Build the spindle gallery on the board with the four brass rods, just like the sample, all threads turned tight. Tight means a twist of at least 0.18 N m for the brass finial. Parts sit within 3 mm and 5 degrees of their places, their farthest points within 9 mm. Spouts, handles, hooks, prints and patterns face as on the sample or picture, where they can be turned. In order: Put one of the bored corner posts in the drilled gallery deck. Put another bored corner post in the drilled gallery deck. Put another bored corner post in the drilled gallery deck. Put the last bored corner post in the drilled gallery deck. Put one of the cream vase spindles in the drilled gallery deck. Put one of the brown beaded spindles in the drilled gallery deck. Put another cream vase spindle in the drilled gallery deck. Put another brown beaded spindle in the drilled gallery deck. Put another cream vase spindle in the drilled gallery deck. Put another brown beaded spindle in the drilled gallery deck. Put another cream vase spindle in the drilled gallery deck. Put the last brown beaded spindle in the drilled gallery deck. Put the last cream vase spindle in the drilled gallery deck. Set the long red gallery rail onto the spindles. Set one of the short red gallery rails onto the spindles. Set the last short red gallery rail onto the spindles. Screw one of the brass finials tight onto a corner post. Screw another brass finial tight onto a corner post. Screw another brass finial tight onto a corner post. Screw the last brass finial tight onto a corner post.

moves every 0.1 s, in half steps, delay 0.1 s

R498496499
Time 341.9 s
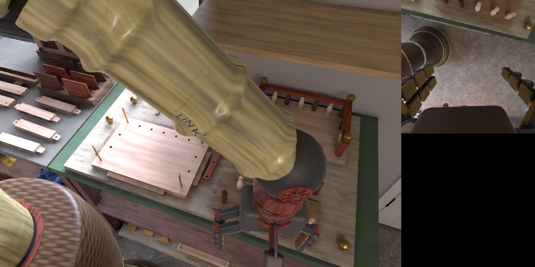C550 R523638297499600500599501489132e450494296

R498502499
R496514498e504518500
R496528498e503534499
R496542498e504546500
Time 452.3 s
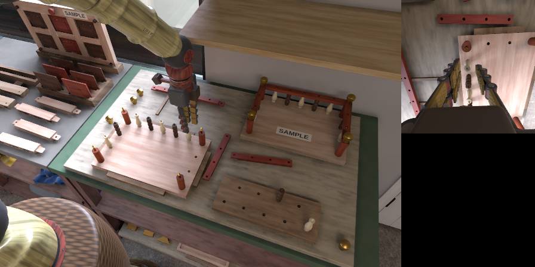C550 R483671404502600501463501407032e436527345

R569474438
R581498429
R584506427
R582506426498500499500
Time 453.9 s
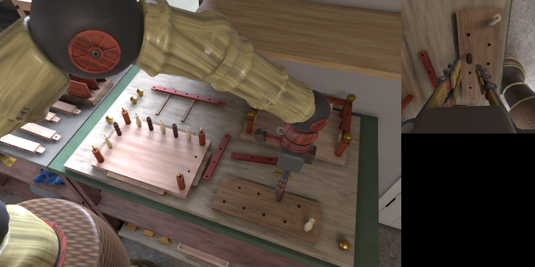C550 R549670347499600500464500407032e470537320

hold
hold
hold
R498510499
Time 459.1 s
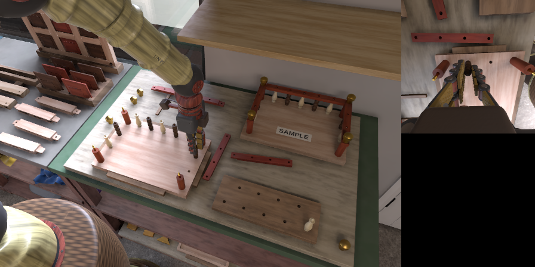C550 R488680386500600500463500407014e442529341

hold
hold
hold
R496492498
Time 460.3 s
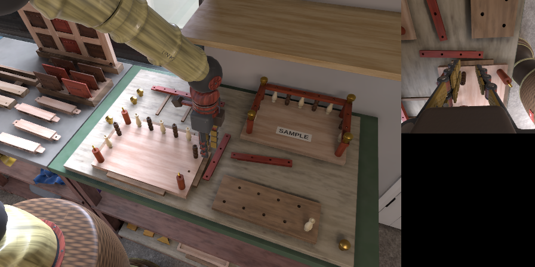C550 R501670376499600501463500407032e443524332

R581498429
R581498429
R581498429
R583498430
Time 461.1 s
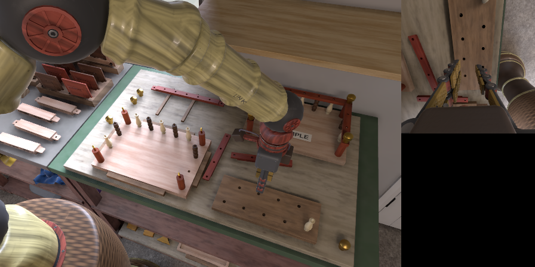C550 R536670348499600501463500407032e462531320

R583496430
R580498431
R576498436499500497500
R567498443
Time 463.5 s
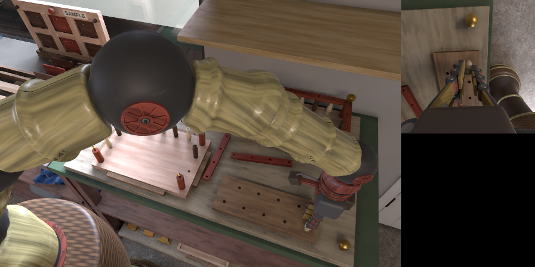C550 R566680324499600500463500407012e482548310

R484446508
R463452517
R440470531
R422488543500500500500
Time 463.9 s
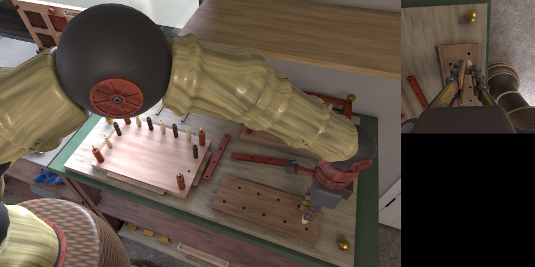C550 R561671327500600500463500407011e477542310

R410498550
R410498551
R408498551
R409500549
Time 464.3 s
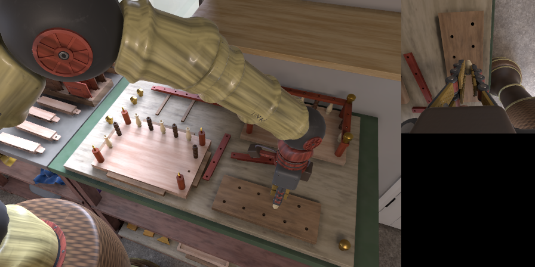C550 R542671338501600500463500407011e466533315

R409498549
R408498551
R410498551
R408500551
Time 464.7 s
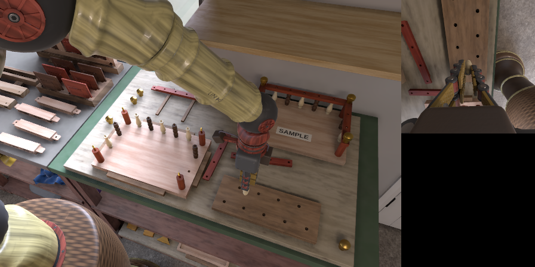C550 R522671349501600500463500407011e455527320

R408498551
R408498551
R408498551
R412498550
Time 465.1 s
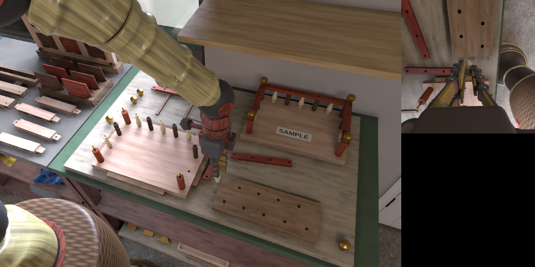C550 R505671359501600499463500407011e445523324

R418498546
R427500541
R447498530
R465496518
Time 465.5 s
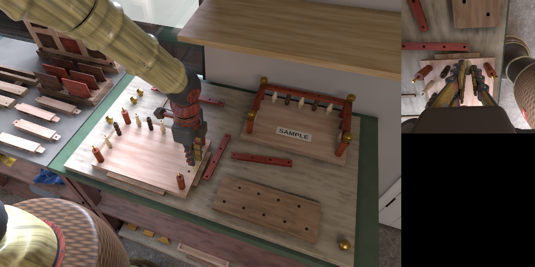C550 R486672370501600499463500407011e436521328

R484496508
hold
hold
hold
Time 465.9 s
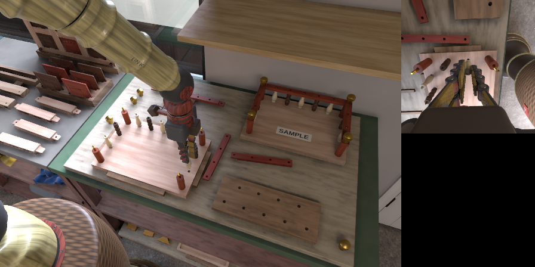C550 R483672372500600500463500407011e434520329

R496506498
R494516500
R494520498
R498516499
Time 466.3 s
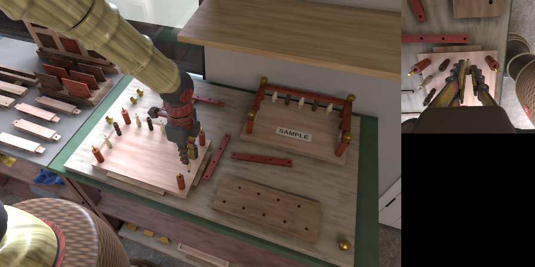C550 R483674372500600500463500407011e435521330

R499514497
R497516497
R495524496
R493532495
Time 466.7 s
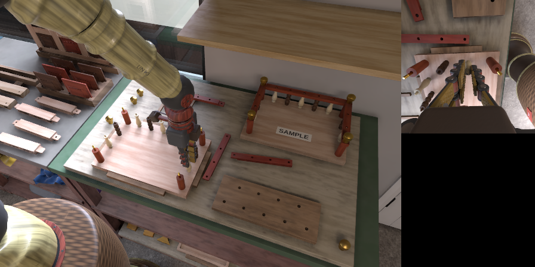C550 R483678372500600500463500407011e437523332

R495530496
R495524496
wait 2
R497510497499500502521
R497500497
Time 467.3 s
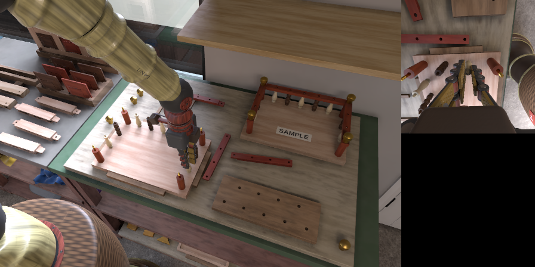C550 R483680372501600500463501407011e438525333

R497498497
hold
hold
R496496498
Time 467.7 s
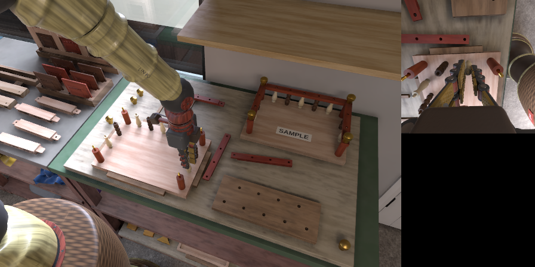C550 R483680372500600500463500407014e438524333

hold
R498492499
R496476500
R490458509
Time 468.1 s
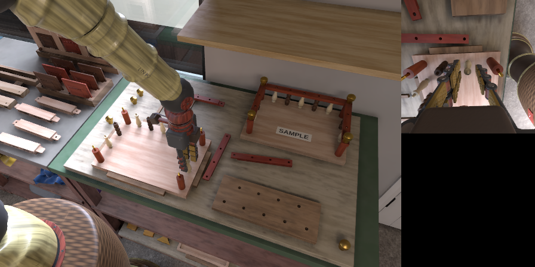C550 R483680372500600500463500407032e438524333

R477448536498500495500
R465454564497500492506
R473470591498500488500
R492484605498498488500
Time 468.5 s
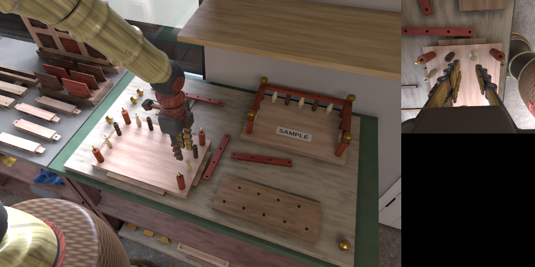C550 R478671379503600499463500407032e431520333

R503496609500498489500
R503502607500498489500
R502506605503498488500
R502510607502498490500
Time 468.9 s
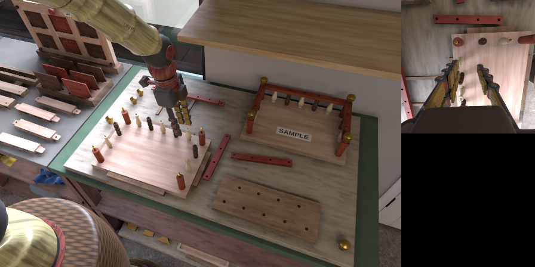C550 R478670403512599497464501407038e429525345

R496518604503498493500
R494524604
R495528602503500503500
R499530603504502510500
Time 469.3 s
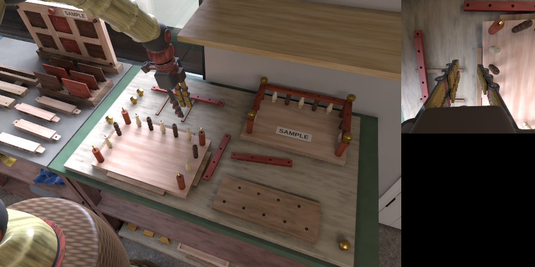C550 R478674426518598497465504406038e430534360

R501534602505502515500
R502532600505500515500
R502528594505500515500
R500524584505502515500
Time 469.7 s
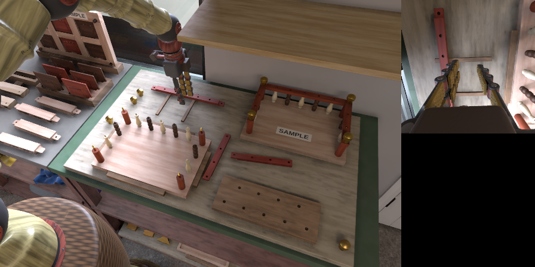C550 R478682449508600498464501407038e435549374

R501518561504502510500
R500510537504500506500
R498500514
hold
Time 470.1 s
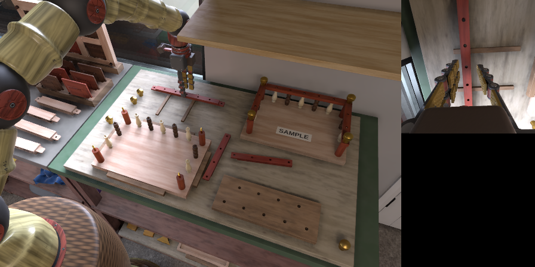C550 R479687463500600499463499407038e439562383

hold
hold
R499512497
R499524497500500500472
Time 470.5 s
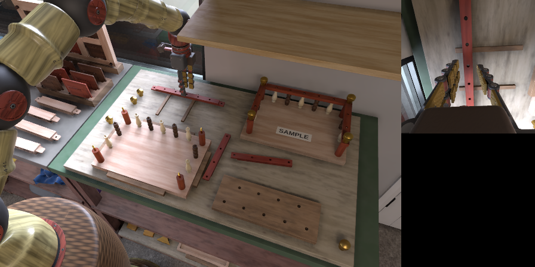C550 R479686464500600500463500407038e439562383

R497526497
R499516497
R497508497
hold
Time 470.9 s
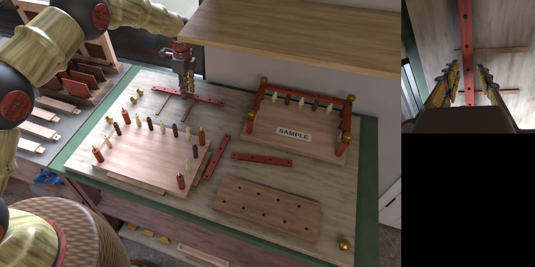C550 R479691464500600500463500407038e440565384

hold
hold
hold
hold
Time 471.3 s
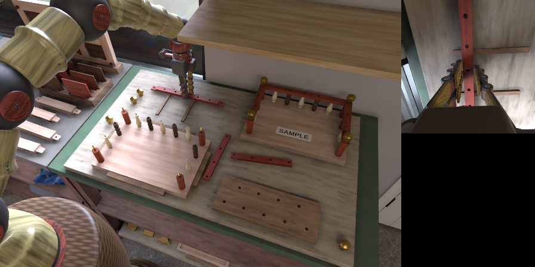C550 R479692464500600500463500407022e440565384

R498492499
R499486497
R498472495
R495460487
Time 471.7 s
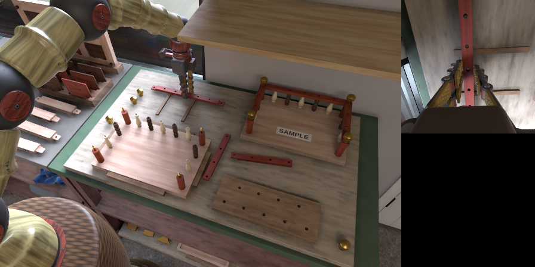C550 R479692464500600500463500407021e440565384

R486450466
R476448443
R468452424
R465458416
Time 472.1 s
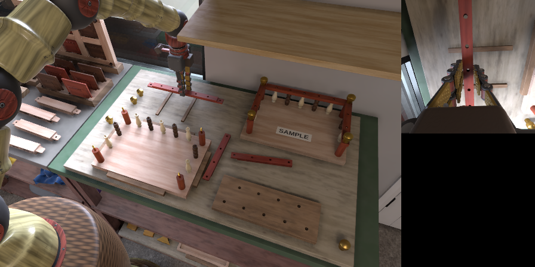C550 R476683457500600501463501407021e437554378

R465462412
R465462412
R465460412
R466460415
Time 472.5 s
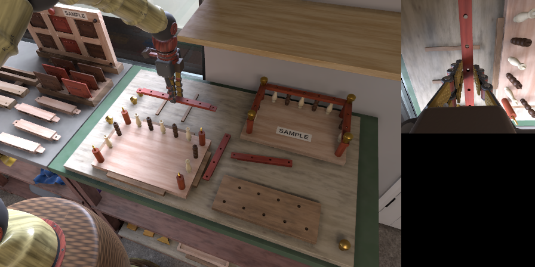C550 R469674439500600501463501407021e432538365

R468464420
R472470430
R479478450
R487486469
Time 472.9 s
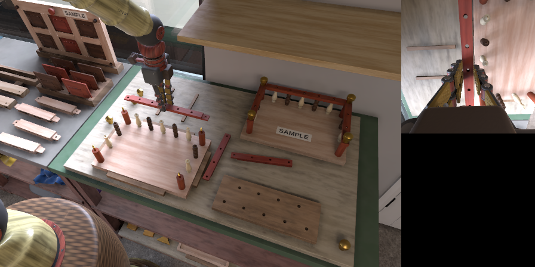C550 R462667422500600501463501407021e426527352

R495492485
R498496495
hold
hold
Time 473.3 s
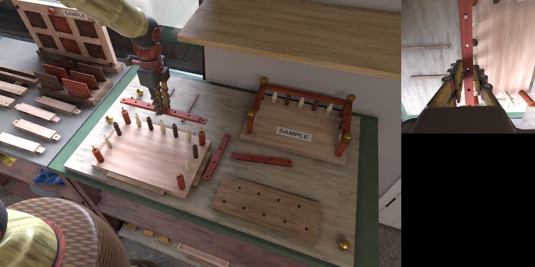C550 R461666418500600500463500407021e425525350

R496498490
R493500480
R490502477
R489502478497500501500
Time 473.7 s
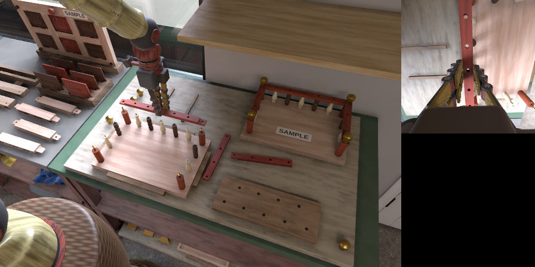C550 R460666416500600500463500407021e424525349

R493504486
R498508495
R498512499
R498516499
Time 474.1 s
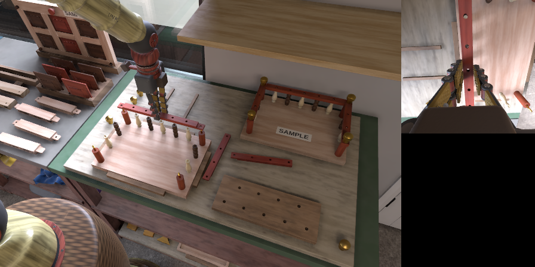C550 R459667414499600499463499407021e424525348

R499520497
R499522497
R497526497503500499500
R498528495
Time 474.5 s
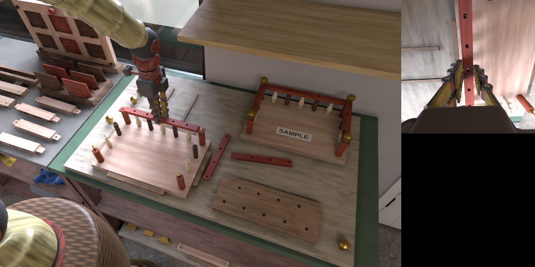C550 R459673414499600499463498407021e426527351

R496518494
R496518494
hold
hold
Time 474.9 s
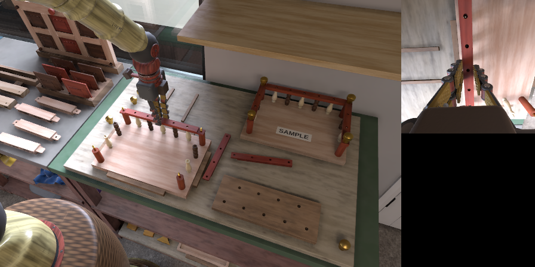C550 R459674414500600500463500407021e426528351

R497508497499500502517
R499500497
R499498497500500500500
hold
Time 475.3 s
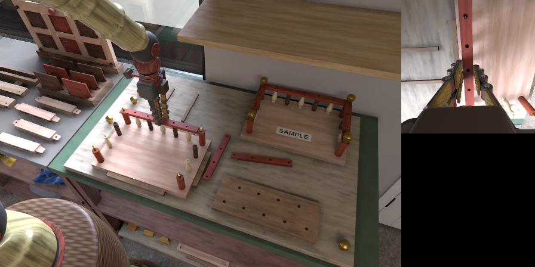C550 R459674414500600499463499407021e426528352

hold
R499496497
hold
R499492497
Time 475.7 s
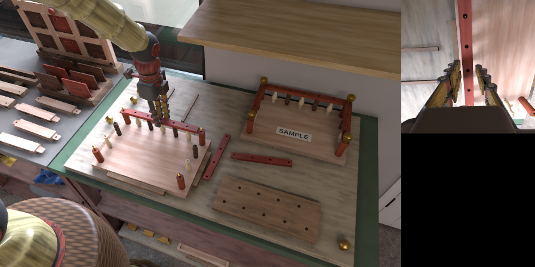C550 R459675414500600499463499407036e426528351

R501476498
R506458496
R524448488500498500500
R547450480500496500500
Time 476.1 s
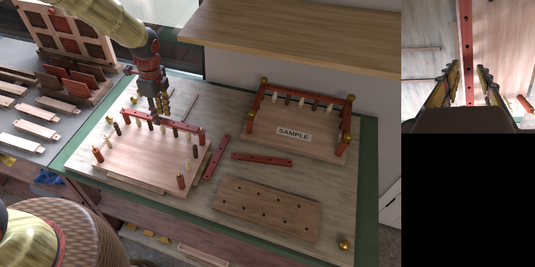C550 R460670414500600499463499407038e425526349

R574470472500496500500
R592496466500496500500
R597512464500494500500
R597514464498494499500
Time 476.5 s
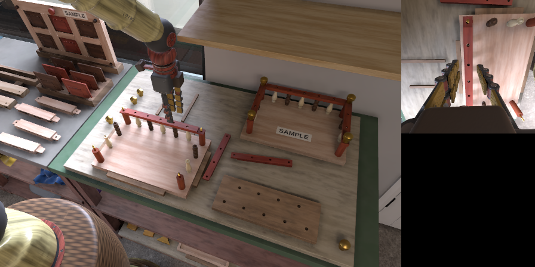C550 R474664408499600500466500406038e430524345

R598512462499494497500
R596512462501494498500
R594514461501494498500
R595514463499494497500
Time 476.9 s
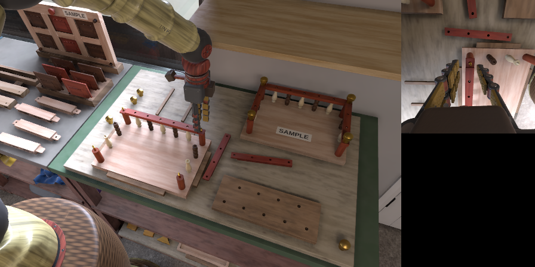C550 R493667402499600500470499405038e442529344

R595514463499494497500
R596512466502494496500
R595512463502494496500
R593514463499494497500
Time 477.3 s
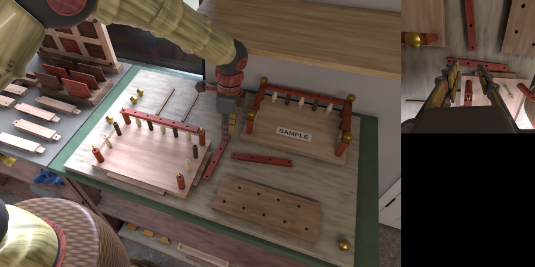C550 R517672393499600500475500403038e454535342

R592520465499496497500
R586530469501496498500
R565548475501496498500
R542558483
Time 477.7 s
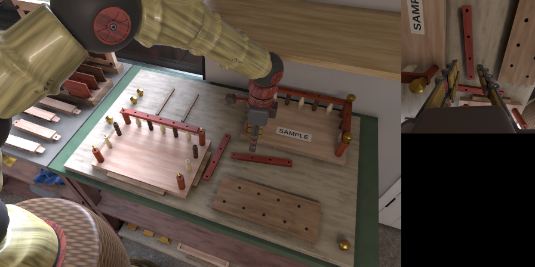C550 R537677386499600500478500402038e467544341

R516550492
R503532497
R496514498
hold
